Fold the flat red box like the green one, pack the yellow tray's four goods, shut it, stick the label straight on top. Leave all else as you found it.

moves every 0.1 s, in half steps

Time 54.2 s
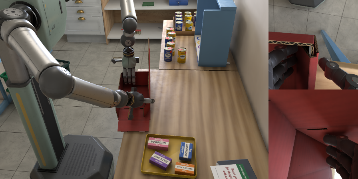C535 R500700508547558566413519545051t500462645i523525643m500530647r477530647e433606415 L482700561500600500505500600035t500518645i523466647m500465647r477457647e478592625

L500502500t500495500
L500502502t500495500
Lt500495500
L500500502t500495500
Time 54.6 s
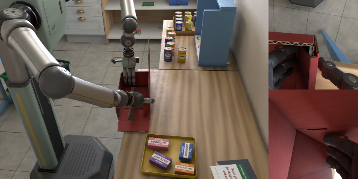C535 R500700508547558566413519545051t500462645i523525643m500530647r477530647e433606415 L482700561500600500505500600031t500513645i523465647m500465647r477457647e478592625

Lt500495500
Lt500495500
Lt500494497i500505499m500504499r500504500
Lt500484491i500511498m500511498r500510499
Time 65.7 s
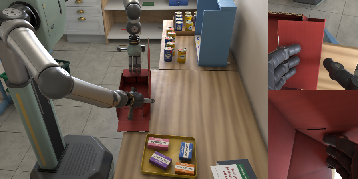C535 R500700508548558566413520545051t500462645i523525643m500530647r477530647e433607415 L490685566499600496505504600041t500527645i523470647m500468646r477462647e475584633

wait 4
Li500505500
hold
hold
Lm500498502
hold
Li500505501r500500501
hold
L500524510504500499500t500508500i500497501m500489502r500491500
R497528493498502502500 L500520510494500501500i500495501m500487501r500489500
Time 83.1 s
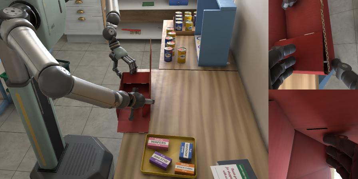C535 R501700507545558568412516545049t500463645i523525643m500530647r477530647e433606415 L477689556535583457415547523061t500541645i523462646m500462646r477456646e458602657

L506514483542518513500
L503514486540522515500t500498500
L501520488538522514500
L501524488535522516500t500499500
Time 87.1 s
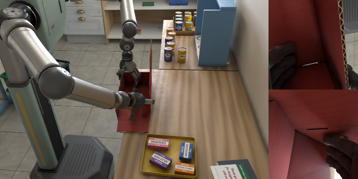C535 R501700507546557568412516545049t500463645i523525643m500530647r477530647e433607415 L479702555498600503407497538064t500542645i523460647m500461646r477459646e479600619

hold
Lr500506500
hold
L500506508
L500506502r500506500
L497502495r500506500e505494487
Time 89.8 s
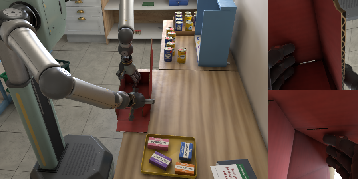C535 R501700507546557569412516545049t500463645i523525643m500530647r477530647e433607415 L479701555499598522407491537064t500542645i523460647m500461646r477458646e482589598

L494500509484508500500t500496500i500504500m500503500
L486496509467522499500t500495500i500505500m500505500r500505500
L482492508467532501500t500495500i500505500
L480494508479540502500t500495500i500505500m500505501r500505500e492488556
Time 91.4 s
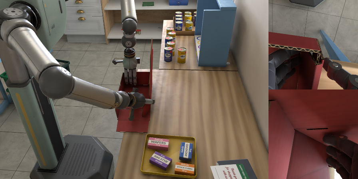C535 R501700507546557568412516545049t500463645i523525643m500530647r477530647e433606415 L483700560500600502502498600033t500523645i523472647m500472647r477461647e481583617

L507500497t500495500
L505500495t500495500
Lt500495500
L503500497t500495500
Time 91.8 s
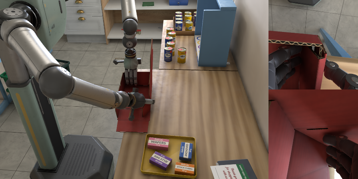C535 R501700507546557568412516545049t500463645i523525643m500530647r477530647e433606415 L485700559501600503507497600028t500518645i523472647m500472647r477461647e481583615

Lt500495500
Lt500496498i500503499m500503499r500503499
Lt500486493i500509498m500509498r500509499
Lt500476487i500515496m500515496r500514498
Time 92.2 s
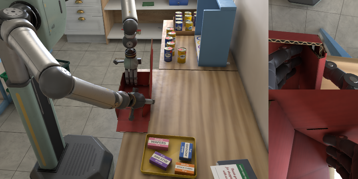C535 R501700507546557568412516545049t500463645i523525643m500530647r477530647e433606415 L485700559501600503507497600025t500515645i523473646m500473647r477462646e481583615

Lt500474485i500514496m500515496r500514498
Lt500475486i500512497m500513496r500512498
L500496490t500477488i500509498m500510498r500508499
Li500508498m500509498r500506499
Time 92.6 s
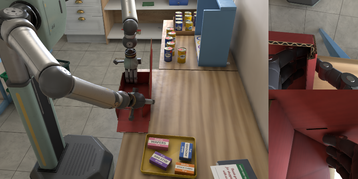C535 R501700507546557568412516545049t500463645i523524643m500530647r477530647e433606415 L485701561500600503507497600004t500506641i523484644m500484644r477478644e481583616

Li500509498m500510497
Lt500478488i500510497m500511497r500503499
hold
hold
L502500492i500510497m500511496r500502500
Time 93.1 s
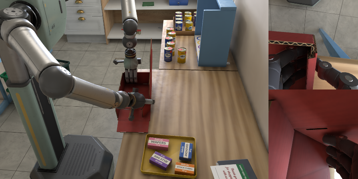C535 R501700507545557568412516545049t500463645i523524643m500530647r477530647e433606415 L484701561500600503506497600004t500505643i523484645m500484645r477482643e481583616

L501504494
L501508496m500512496
L501512496i500511496r500502499e501518504
Re501516506 L501520496e498528508
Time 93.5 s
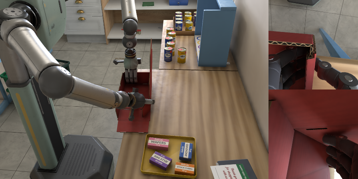C535 R501700507546557568412516545049t500463645i523524643m500530647r477530647e433606415 L484701561501600503507497600003t500505642i523484645m500484645r477482644e481584617

L500526498t500478486e499530506
L500532498
L500538498
L501534496
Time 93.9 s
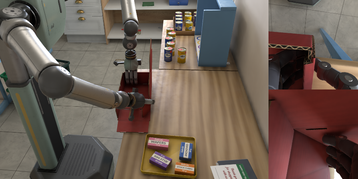C535 R501700507546557568412517545049t500463645i523524643m500530647r477530647e433606415 L485703561501600502507498600003t500503641i523483645m500483646r477481643e480588618

L499528496
hold
hold
hold
L499520496t500484492i500509498m500510498r500500501
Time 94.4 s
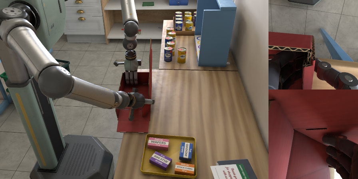C535 R501700507546557568412517545050t500463645i523524643m500530647r477530647e433606415 L485704561501600502507498600003t500503641i523483645m500483645r477481643e480588618

L499512494t500488494i500507498m500507498r500497501
L500506492t500491496i500505499m500506499r500496501
L500502490t500493497i500504499m500505499r500495501
L501500488t500494498i500503500m500504499r500495501
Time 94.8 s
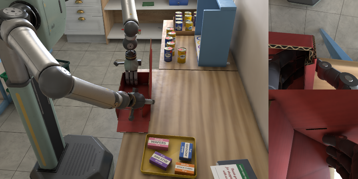C535 R501700507545557568412516545050t500463645i523524643m500530647r477530647e433606415 L485703561500600503507497600005t500505642i523483645m500483646r477477645e480588618

L501498488t500494498i500502500m500503499
L501492488498500498500t500494498m500502500r500497501
L501488488497500493500t500494498i500501500m500501500
L503480488498502483500t500494497i500499500m500499500r500498500
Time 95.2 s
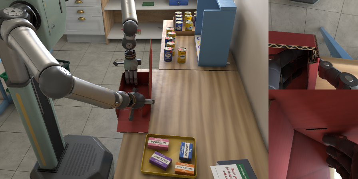C535 R501700507545557568412516545050t500463645i523524643m500530647r477530647e433606415 L485702560504600502507498600008t500508645i523483646m500483646r477474646e480587618

L504470491498502473500t500495497m500499500r500498500
L504466491498500465500t500495497i500498500m500499500r500497500
L504466493496500460500m500499500e503482488
L504470493497502458500t500491496i500501500m500501500r500500501e505488477
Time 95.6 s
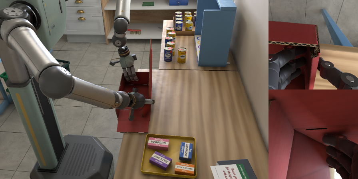C535 R501700507546557568412516545050t500463645i523524643m500530647r477530647e433606415 L486695560529596501507497600012t500510645i523480646m500481646r477471646e480584617

L505476495497502458500t500487494i500503499m500502499r500502500e508494465
L507480495497500458500t500485493i500505499m500504499r500504499
L507482495495500456500r500503499
L508482493495500456500t500489495i500505499
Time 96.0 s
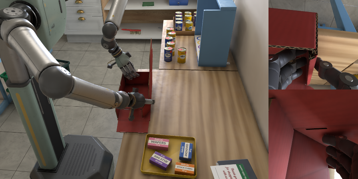C535 R501700507546557568412516545050t500463645i523524643m500530647r477530647e433606415 L488691560557582498506497600007t500507644i523481646m500482646r477474645e482584608

L506486493496502462500i500503499m500502500e502516396
L506488491498502473500t500493496m500501500r500499500e499502395
Re503516507 L506490491500500482500t500494497i500501500r500498501e494498415
L506492493500500490500t500494497m500499500e496498452
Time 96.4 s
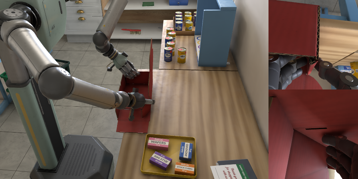C535 R501700507546557568412516545050t500463645i523523642m500530647r477530647e433607414 L489689559570571497507497600008t500508644i523481646m500482646r477473646e482587590

Lt500494497i500501500e500496480
Li500501500m500501500r500499500
hold
Lt500492497m500502500
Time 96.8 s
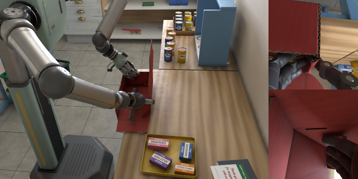C535 R501700507545557568412516545050t500463645i523523642m500530647r477530647e433606415 L490689559571571497507497600009t500509644i523480647m500482646r477472646e482586587

Lt500492496m500502499
Lt500507500i500501500m500499500
Lt500512498i500501500m500499500
Lt500509496i500501500
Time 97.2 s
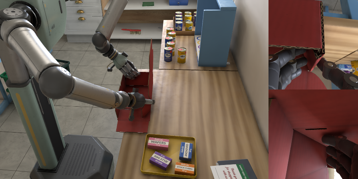C535 R501700507545557568412517545049t500463645i523523642m500530647r477530647e433606415 L490689558571571497507498600016t500516644i523479647m500482646r477472646e482586587

Lt500509496i500501500
Lt500509499
Lt500504502
Lt500501503
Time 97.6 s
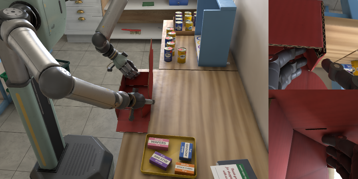C535 R501700507546557568412517545049t500463645i523523642m500530647r477530647e433606415 L490689558571571497507498600024t500524642i523479647m500482646r477472646e482586587

hold
Lt500498501
hold
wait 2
L501500504500502500500e502492502
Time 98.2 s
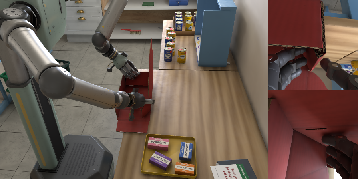C535 R501700507546557568412517545049t500463645i523523642m500530647r477530647e433606415 L490689558571571497507498600022t500522644i523479647m500482646r477472646e482586587

L503498505500504500500e500482502
L505498507500504500500e500478502
L507498508500504500500i500502499e501478504
Le499484506
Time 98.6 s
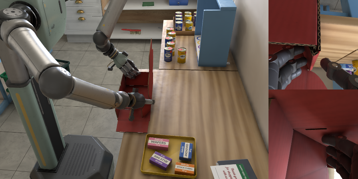C535 R501700507546557568412517545049t500463645i523523642m500530647r477530647e433606415 L490688559571571495510498600022t500522644i523476648m500482646r477472646e482582587

L503500505500502500500
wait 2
Lm500501500
hold
Lt500492501i500498499m500504501r500509501
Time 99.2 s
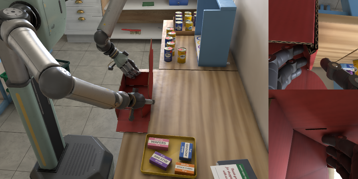C535 R501700507546557568412517545049t500463645i523523642m500530647r477530647e433606415 L491688560571571494510498599022t500522644i523476648m500482646r477472646e482581588

Lt500485499i500510499r500507502
Li500509501m500505500r500507502
Lm500508499r500509501
Lm500509498r500510500
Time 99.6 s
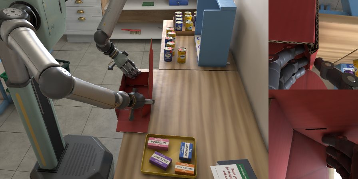C535 R501700507546557568412517545049t500463645i523523642m500530647r477530647e433606415 L491688560571571494511498599009t500510644i523477649m500484647r477479648e482581588

Lt500493499m500510497r500511498
Lt500490498m500511496
Lt500487497r500505499
hold
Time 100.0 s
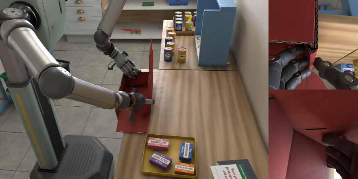C535 R501700507546557568412517545049t500463645i523523642m500530647r477530647e433606415 L491688560571571494510498599006t500508645i523478650m500484648r477491647e482581588

hold
Lt500498497m500503498
Lt500498494m500504497
Lt500498493
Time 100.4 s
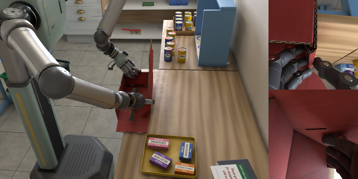C535 R501700507546557568412517545049t500463645i523523642m500530647r477530647e433606415 L491688560571571494510498599007t500508644i523478650m500483647r477492647e482581588

Lt500496492m500507497
Lt500493493i500507497m500508497
Lt500491496i500516495m500510497
Lt500491499m500511497
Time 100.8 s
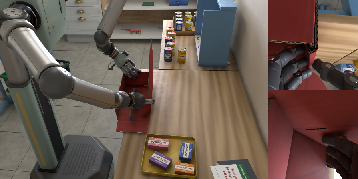C535 R501700507546557568412517545049t500463645i523523642m500530647r477530647e433606415 L491688560571571494510498599006t500507639i523479649m500484646r477492647e482581588

Lm500512497r500499500
Lm500512497
hold
Lt500491497m500513496
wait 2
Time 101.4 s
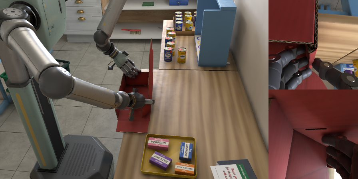C535 R501700507546557568412517545049t500463645i523523642m500530647r477530647e433606415 L491688560571570494510498599004t500507642i523480649m500484648r477491647e482581588

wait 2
L502504500
L502506500
L502508500
L502510502
L502510502
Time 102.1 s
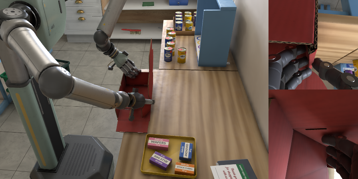C535 R501700507546557568412517545049t500463645i523523642m500530647r477530647e433607415 L491688560571570494510498599004t500507642i523480649m500484648r477491647e482581588

L502512500
hold
L502512500
hold
L502512502m500501499r500501500
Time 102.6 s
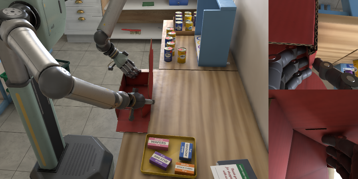C535 R501700507546557568412517545049t500463645i523523642m500530647r477530647e433607415 L491688560571570494510499599005t500507642i523481649m500484647r477492646e482582588

Lm500501498
Lm500502497
Lm500504497r500502500
Lm500506497
Lm500507498r500503500
Lm500509499
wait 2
L502514502m500501500r500501500
Lm500502500
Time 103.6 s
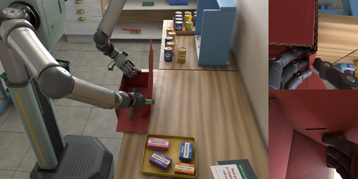C535 R501700507546557568412517545049t500463645i523523642m500530647r477530647e433607415 L491688560571570493511499599006t500507643i523481649m500484647r477492647e482582588

L502516502m500503499r500500499
L502518502m500504499
L502520502m500506498r500501500
Lm500507498
L500520502
